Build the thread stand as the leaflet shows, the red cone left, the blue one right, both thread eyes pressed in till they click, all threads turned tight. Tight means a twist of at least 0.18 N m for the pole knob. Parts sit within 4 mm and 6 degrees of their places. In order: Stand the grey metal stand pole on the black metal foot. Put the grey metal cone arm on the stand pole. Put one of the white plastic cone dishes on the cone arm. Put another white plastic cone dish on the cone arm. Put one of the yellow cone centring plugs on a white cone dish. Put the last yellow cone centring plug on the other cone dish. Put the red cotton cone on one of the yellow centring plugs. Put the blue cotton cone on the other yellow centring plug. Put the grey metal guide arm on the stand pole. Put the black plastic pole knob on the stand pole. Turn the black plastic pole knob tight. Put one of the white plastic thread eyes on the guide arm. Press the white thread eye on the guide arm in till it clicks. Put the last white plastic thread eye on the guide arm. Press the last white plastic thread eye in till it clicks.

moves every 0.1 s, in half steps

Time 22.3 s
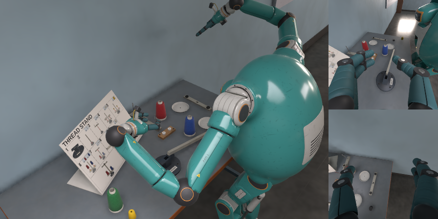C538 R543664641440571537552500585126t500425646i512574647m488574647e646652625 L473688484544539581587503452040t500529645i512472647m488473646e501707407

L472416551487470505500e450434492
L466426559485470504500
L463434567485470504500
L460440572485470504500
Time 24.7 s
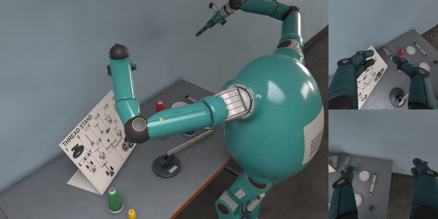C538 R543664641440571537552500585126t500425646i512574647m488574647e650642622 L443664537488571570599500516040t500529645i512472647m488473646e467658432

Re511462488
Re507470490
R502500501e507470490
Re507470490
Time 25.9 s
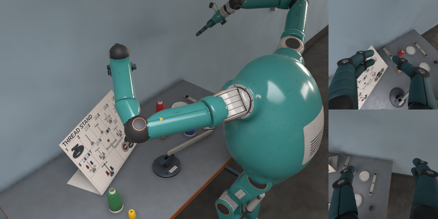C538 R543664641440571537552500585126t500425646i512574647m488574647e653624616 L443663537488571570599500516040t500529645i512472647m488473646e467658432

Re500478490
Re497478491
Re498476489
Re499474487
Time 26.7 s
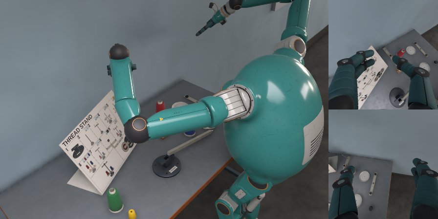C538 R543664641440571537552500585126t500425646i512574647m488574647e652613610 L443663537488571570599500516040t500529645i512472647m488473646e467658432

Re491464482
Re492464480
R500498500e494472484
Re497488493
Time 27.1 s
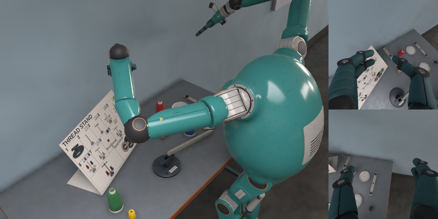C538 R543664641440571537552500585126t500425646i512574647m488574647e650606606 L443664537489571570599500516040t500529645i512472647m488473646e467658432

hold
hold
R500500500
R500498500t500502500i500498500m500498500
R499482494t500511500i500489500m500489500
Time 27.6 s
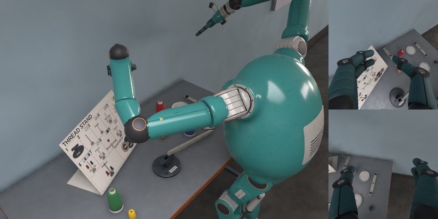C538 R543664641440571537552500585126t500425646i512573647m488573647e650606606 L443664537489571570599500516040t500529645i512472647m488473646e467658432

R498460489500498500500t500512500i500488500m500488500e512508501
R494454469498482496500t500511500i500489500m500489500e514518507
R490460447496462492500t500508499i500490499m500490499e513526514
R486468432497446491500t500506500i500489500m500489500e504526515
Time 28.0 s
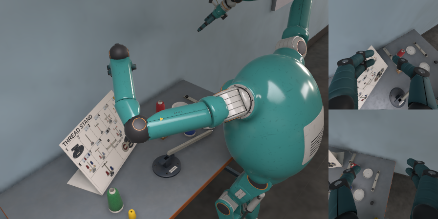C538 R541655634437573528540500592103t500439646i512559647m488559647e652609607 L443663537488571570599500516040t500529645i512472647m488473646e467658432

R485484427496440488500t500505500i500489500m500489500e491526520
R484490425497438486500t500506500i500488500m500488500e481520521
R482490424499438487500t500507500i500489500m500489500e469500513
R481498421500438486500t500508500i500488500m500488500
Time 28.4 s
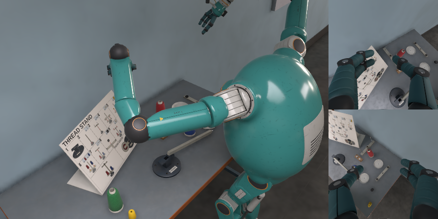C538 R538653617439580498496500600082t500446646i512545647m488545647e648612611 L443664537489571570599500516040t500529645i512472647m488473646e467658432

R481496421504438488500t500509500i500488500m500488500
R480500423505440486500t500509500i500488500m500488500
R480500423506440487500t500509500i500488500m500488500
R480502423506440487500t500509500i500495500m500495500
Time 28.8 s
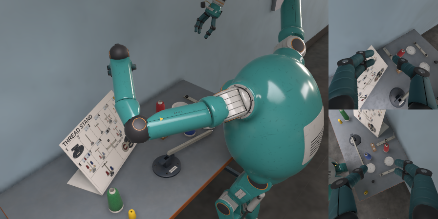C538 R535652600454585476452499588058t500457646i512532647m488532647e637609612 L443664537488571570599500516040t500529645i512472647m488473646e467658432

R481506421507440490500t500511500i500495500m500495500e431484498
R481508421508438491500t500512500e428480492
R481508421511438491500t500502499i500496499m500496499
R480510420511440491500t500510498i500490498m500490498
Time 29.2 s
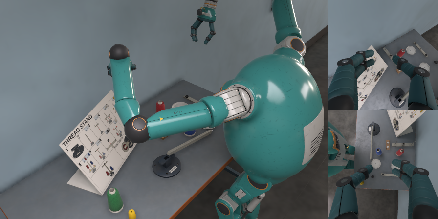C538 R532654582475590465418499557042t500468646i512527647m488527647e621605611 L443664537488571570599500516040t500529645i512472647m488473646e467658432

R480512420512440494500t500502500i500499500m500499500
R481514421512440496500t500512498i500494499m500494499
R483518420512440496500t500500501i500505501m500505501e420490471
R483520420514440497500e422488465
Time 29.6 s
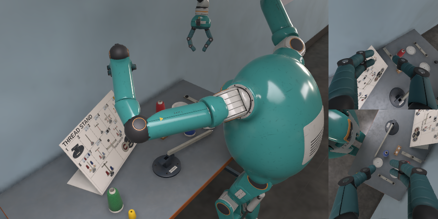C538 R529657565495594466401500515030t500475644i512522646m488522646e603604607 L443664537488571570599500516040t500529645i512472647m488473646e467658432

R483522420514440500500e423494464
R485530424513440502500e426502463 Le500502500
R484534425512440504500e428504460
R486538429514440505500e432506458
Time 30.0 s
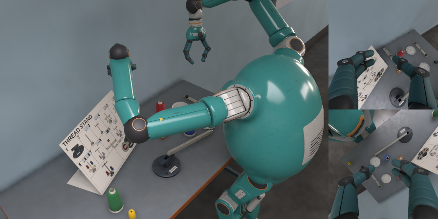C538 R525663549507597477405500470038t500472646i512527647m488527647e587603598 L443663537488570570599500516040t500529645i512472647m488473646e467658432

R486548432513440506500e435512460
R487556438512440508500e439518462
R490558444512440508500e445520464
R491564453510440510500e453522470
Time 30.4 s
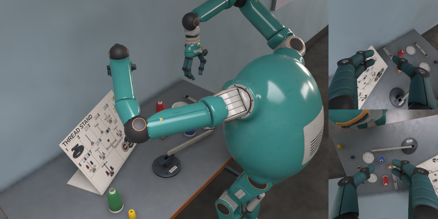C538 R523674536510599490428500431038t500472646i512527647m488527647e574607590 L442663537488571570599500516040t500529645i512472647m488473646e467658432

R494572459508440510500e458526476
R494572467506440512500e464528482
R497576473505440513500e469530488
R498580479505440513500
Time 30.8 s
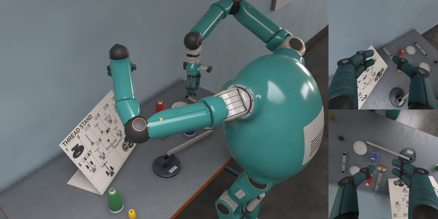C538 R522690528505600498466500406038t500472646i512527647m488527647e566613585 L443664537489571570599500516040t500529645i512472647m488473646e467658432

R499578484504440515500
R501580488503440514500
R498580492500440514500
R499582494498440513500e486546513
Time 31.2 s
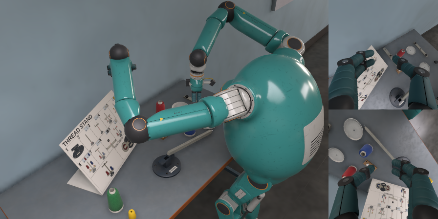C538 R521707525494600499511500401038t500472646i512527647m488527647e561622586 L443664537488571570599500516040t500529645i512472647m488473646e467658432

R501582498496440512500e490548515
R501582498496440512500e492552519
R501586498496444512500e491560520
R500590500495454511500e490564515
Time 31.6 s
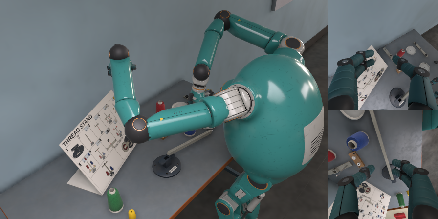C538 R521726525487599492552500415038t500472646i512527647m488527647e558634589 L443664537489571570599500516040t500529645i512472647m488473646e467658432

R499596502495466507500e490566510
R501582503497476505500
R502560501498484503500
R500534500499492502500
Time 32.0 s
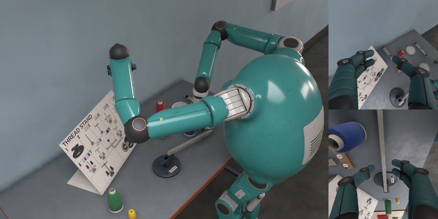C538 R521743525486598486568500427038t500472646i512527647m488527647e556647591 L443664537488571570599500516040t500529645i512472647m488473646e467658432

R500514500
hold
hold
R500498500
hold
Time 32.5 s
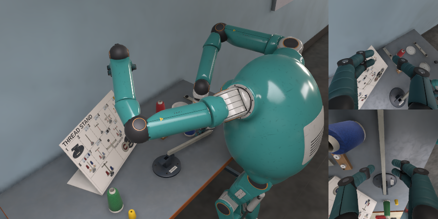C538 R521744525486598486569500428038t500472646i512527647m488527647e556648591 L443664537488571570599500516040t500529645i512472647m488473646e467658432

hold
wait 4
R497522498
R495544497
R496552495
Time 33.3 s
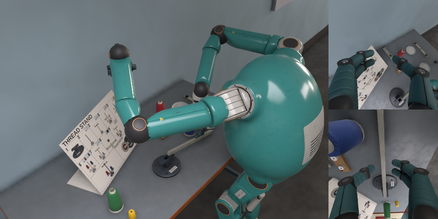C538 R521747524486598486569499428038t500472646i512527647m488527647e555651590 L443664537488571570599500516040t500529645i512472647m488473646e467658432

R496546495501502503500
R497538498
R498532499500500500500
R500528500
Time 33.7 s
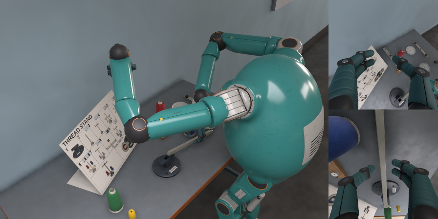C538 R520758524485598486569500427038t500472646i512527647m488527647e554658588 L443664537488571570599500516040t500529645i512472647m488473646e467658432

R500524500
R500516500
hold
hold
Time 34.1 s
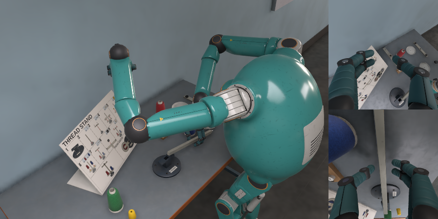C538 R520761523485598486569500427038t500472646i512527647m488527647e554661588 L443664537488571570599500516040t500529645i512472647m488473646e467658432

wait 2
Rt500506500i500495500m500495500
hold
Ri500495500m500495500
Rt500506500i500495500m500495500
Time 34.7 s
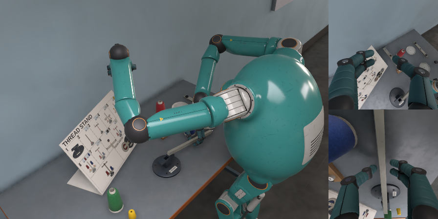C538 R520761523485598486569500427029t500477646i512523647m488523647e554661588 L443664537489571570599500516040t500529645i512472647m488473646e467658432

Rt500505500i500495500m500495500
Rt500505500i500495500m500495500
Rt500506500i500495500m500495500
Rt500505500i500495500m500495500
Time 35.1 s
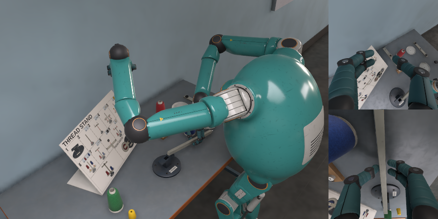C538 R520761523485598486569500427017t500483646i512517647m488517647e554661588 L443664537489571570599500516040t500529645i512472647m488473646e467658432

Rt500505500i500495500m500495500
Rt500500499i500495500m500495500
Ri500498500m500499500
Rt500512495i500492497m500492497
Rt500523489i500485493m500485493
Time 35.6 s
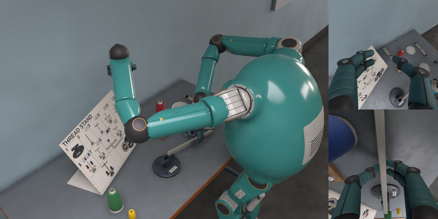C538 R520761523485598486569500427010t500486645i512513647m488513647e554661588 L443664537489571570599500516040t500529645i512472647m488473646e467658432

Rt500530483i500479489m500478489
Rt500528484i500478489
Rt500527485
hold
hold
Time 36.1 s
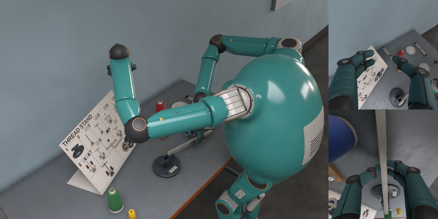C538 R520761523485598486569500427008t500488644i512513646m488513646e554661588 L443664537489571570599500516040t500529645i512472647m488473646e467658432

R500484500
R500464500e499466502
R498442499501502498500
R498430499502508497500
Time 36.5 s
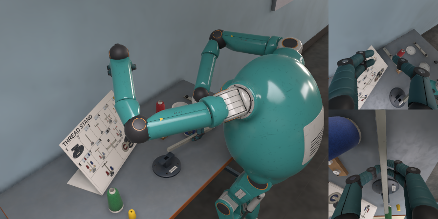C538 R520754523486598486568500427008t500488644i512513646m488513646e554655588 L443664537489571570599500516040t500529645i512472647m488473646e467658432

R497428498508526488500
R495436497515544479500
R493446493517554473500
R493454493513556470500
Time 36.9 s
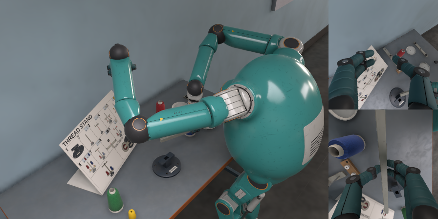C538 R519739523500600500540500408008t500488644i512513646m488513646e552646582 L442664537488571570599500516040t500529645i512472647m488473646e467658432

R493460493509554470500
R492460494506554470500e487494469
R489460495503554471500e489498473
R489460495502554470500e492504480
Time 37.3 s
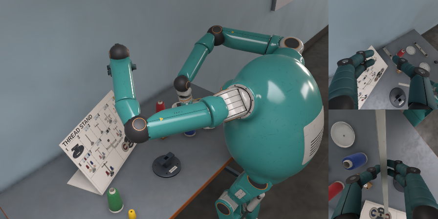C538 R518731522522597500501500400008t500488644i512513646m488513646e549645576 L443663537488571570599500516040t500529645i512472647m488473646e467658432

R489464495497554469500e492512487
R487464494494554469500e495516494
R486464493491554472500e497518501
R486464493488554472500e501518506
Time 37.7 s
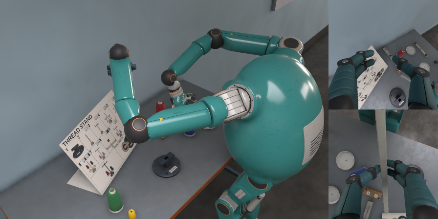C538 R515723520541589482461499408008t500488644i512513646m488513646e548648574 L443664537488571570599500516040t500529645i512472647m488473646e467658432

R486468493485554473500e505520513
R485468490482554473500e507522522
R485470490480554476500t500526486i500478489m500478489e510522531
R484470489478554480500e518532541
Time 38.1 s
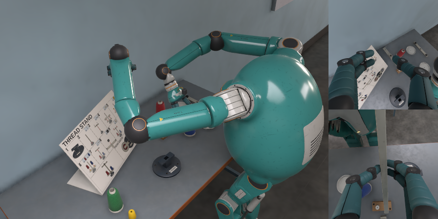C538 R512715517544577453427500431008t500488644i512513646m488513646e549653579 L442664537489571570599500516040t500529645i512472647m488473646e467658432

R482470487476554481500e526540550
R483476486473554483500e532550556
R481478485470554487500e538554561
R480476484471554489500e542550558
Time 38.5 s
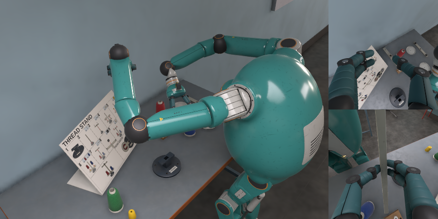C538 R508709512527560425406499466008t500488644i512513646m488513646e556662590 L442664537489571570599500516040t500529645i512472647m488473646e467658432

R481480482470554491500e550560554
R480482479467554494500e553562549
R479484478467554499500
R480488476469554503500
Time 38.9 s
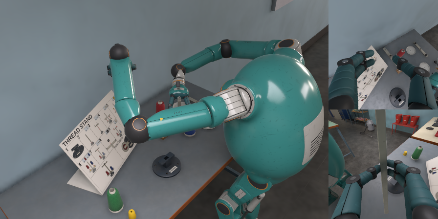C538 R502705507495539408400500506008t500488644i512513646m488513646e567675601 L443664537489571570599500516040t500529645i512472647m488473646e467658432

R478490475469554506500
R478492472470554508500
R479496471470554511500
R479498471471554514500
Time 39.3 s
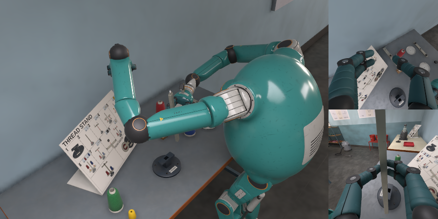C538 R497703501456517412411500545008t500488644i512513646m488513646e576685605 L443664537489571570599500516040t500529645i512472647m488473646e467658432

R479502471473552518500
R480506469477548518500e491540472
R479514471486530513500
R480520476497512505500
